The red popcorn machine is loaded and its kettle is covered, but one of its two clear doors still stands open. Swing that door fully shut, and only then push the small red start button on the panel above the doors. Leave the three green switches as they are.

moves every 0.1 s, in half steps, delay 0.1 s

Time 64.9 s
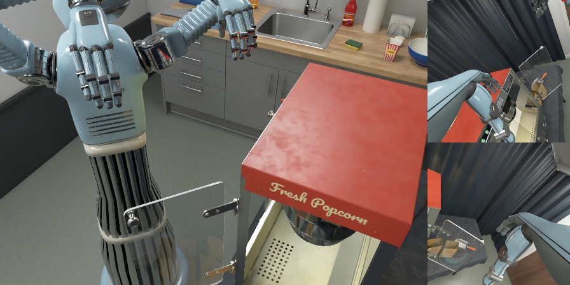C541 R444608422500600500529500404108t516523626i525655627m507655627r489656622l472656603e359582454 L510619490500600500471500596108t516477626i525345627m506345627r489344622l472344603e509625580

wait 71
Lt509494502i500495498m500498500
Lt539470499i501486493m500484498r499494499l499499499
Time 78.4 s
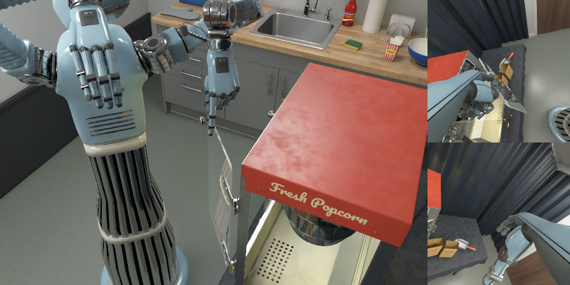C541 R444608422500600500529500404108t516523626i525655627m507655627r489656622l472656603e359582454 L502655469484590540480457588000t534381585i532333627m506438569r491442563l478443557e524618553

L574504512489476491500
L565506501489476491500
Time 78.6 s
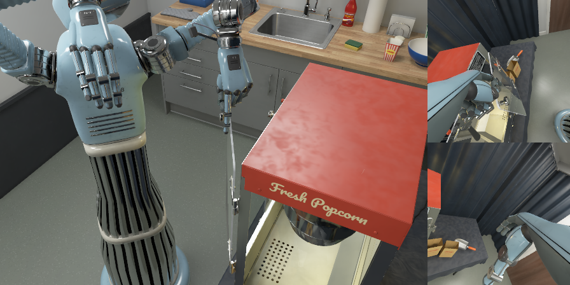C541 R444608422500600500529500404108t516523626i525655627m507655627r489656622l472656603e359582454 L510656470483592535471461588000t534381585i532333627m506438569r491442563l478443557e521618559

L553506496492480491500
L539504493492484491500
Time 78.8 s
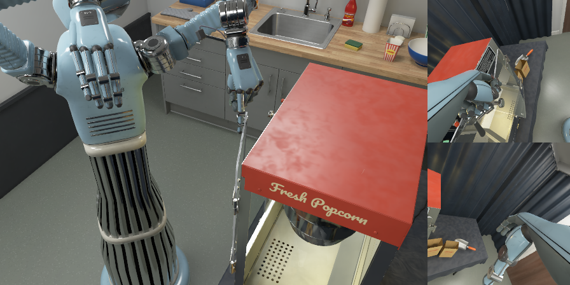C541 R444608422500600500529500404108t516523626i525655627m507655627r489656622l472656603e359582454 L517657469483593531463465586000t534381585i532333627m506438569r491442563l478443557e520618561

L529504491493488492500
L523504490495490494500
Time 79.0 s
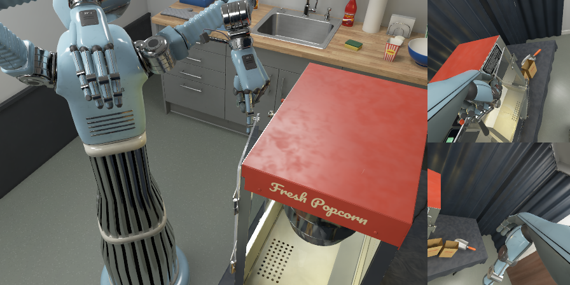C541 R444608422500600500529500404108t516523626i525655627m507655627r489656622l472656603e359582454 L520657468484595528458468585000t534381585i532333627m506438569r491442563l478443557e519617561

L519502491496492495500
L517502493496494495500
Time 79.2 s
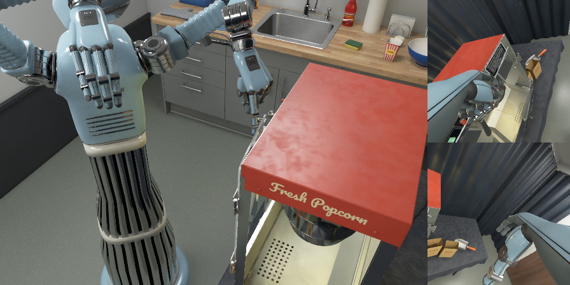C541 R444608422500600500529500404108t516523626i525655627m507655627r489656622l472656603e359582454 L523657467485595526455470584000t534381585i532333627m506438569r491442563l478443557e519617561

L513502494496494498500
L510502494496494498500
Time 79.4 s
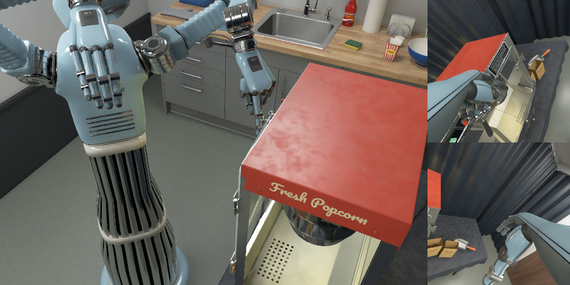C541 R444608422500600500529500404108t516523626i525655627m507655627r489656622l472656603e359582454 L524658466485596525453471584000t534381585i532333627m506438569r491442563l478443557e519617561

L507500496
hold
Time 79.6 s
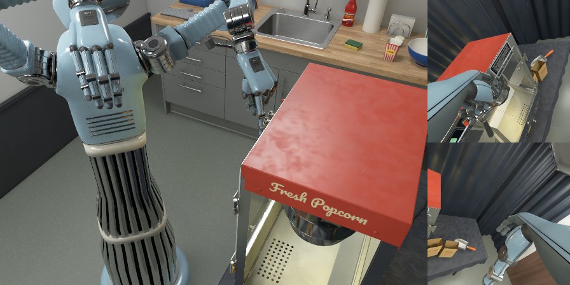C541 R444608422500600500529500404108t516523626i525655627m507655627r489656622l472656603e359582454 L525658466485596523452473583000t534381585i532333627m506438569r491442563l478443557e519617561

hold
L500500500
